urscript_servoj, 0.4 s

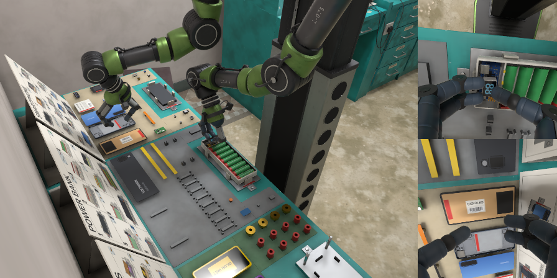R joints 16 2 81 -9 -114 -18, 417 -329 892, 14 0 -99, 99 1 14, 42, tips 0 -30 130, 12 29 131, -12 29 131. L joints -79 12 58 -7 -110 -11, 160 -124 841, 0 1 -100, -1 100 1, 8, tips 0 14 129, 12 -12 131, -12 -12 131. Torso joints 833. Base. Camera 695 623 1670, -42 -61 -67, -83 56 2
servoj([0.2801, 0.0434, 1.4080, -0.1626, -1.9831, -0.3126]) # right
rq_move(169) # right
set_thumb([0.000, -0.030, 0.130]) # right
set_index([0.012, 0.029, 0.131]) # right
set_middle([-0.012, 0.029, 0.131]) # right
servoj([-1.3802, 0.2098, 1.0131, -0.1240, -1.9152, -0.1849]) # left
rq_move(238) # left
set_thumb([0.000, 0.014, 0.129]) # left
set_index([0.012, -0.012, 0.131]) # left
set_middle([-0.012, -0.012, 0.131]) # left
set_torso([0.833])
set_base([0.000, 0.000, 0.0000])

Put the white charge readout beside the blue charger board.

set_middle([-0.012, 0.028, 0.131]) # right
servoj([-1.3813, 0.2117, 1.0049, -0.1229, -1.9072, -0.1833]) # left
rq_move(243) # left
set_thumb([0.000, 0.013, 0.128]) # left
set_index([0.012, -0.011, 0.131]) # left
set_middle([-0.012, -0.010, 0.129]) # left
